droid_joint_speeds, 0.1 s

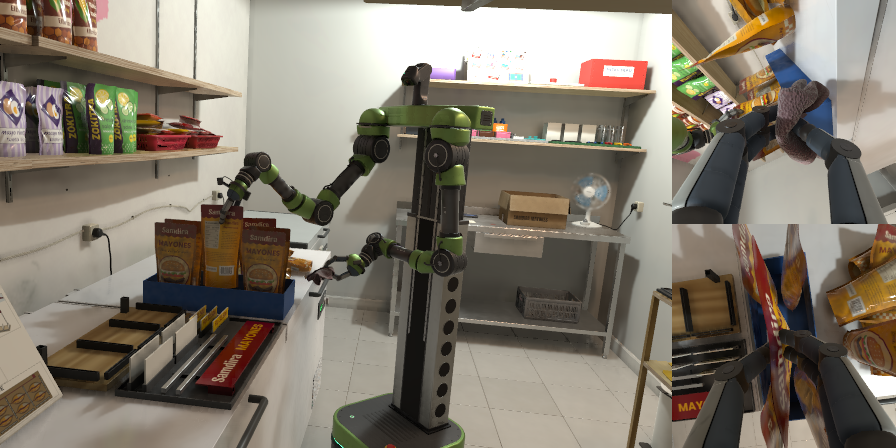R joints -7 41 89 9 -86 134, 757 -166 1154, 30 -30 -91, -69 -73 1, 0, tips 0 -9 147, 12 2 146, -12 5 148. L joints -79 -13 109 -49 -91 42, 352 -101 953, 94 -31 -14, 4 51 -86, 1, tips 0 12 145, 12 -6 147, -12 -5 147. Torso joints 680. Base. Camera 1457 1575 1477, -55 -82 -17, -83 55 6

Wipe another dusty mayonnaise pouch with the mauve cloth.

[-0.09, -0.03, -0.32, -0.05, 0.35, 0.02, 1.00, 0.000, 0.000, 0.000, 0.000, 0.000, 0.000, 0.000, 0.000, 0.000, 0.00, 0.00, 0.00, 0.00, 0.00, 0.00, 1.00, 0.000, 0.000, 0.000, 0.000, 0.000, 0.000, 0.000, 0.000, 0.000, 0.000, 0.000, 0.000, 0.00]
